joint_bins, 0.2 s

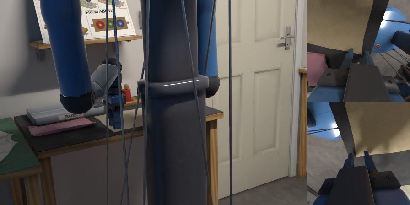R joints 7 -13 116 0 -102 -95, 359 -248 29, 3 0 -100, 100 -3 3, 34. L joints -41 2 101 -1 -102 -51, 367 -27 28, 3 0 -100, -100 3 -3, 34. Torso joints 713. Base. Camera -940 496 474, 85 -45 -25, -48 -88 -5

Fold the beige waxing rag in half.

127 131 119 127 130 129 93 130 130 119 131 130 127 93 128 128 128 128
